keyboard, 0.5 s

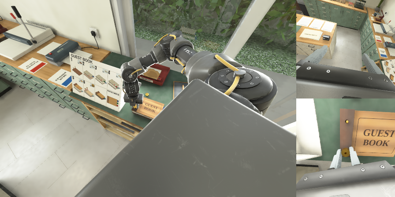R -85 690 404, 0 100 0, 99 0 -12, 25. L -641 128 -236, -75 56 36, 44 0 90, 110. Base. Head -46 56. Camera 754, 0 83 56, 100 0 0

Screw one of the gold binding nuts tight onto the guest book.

R> e59 x25
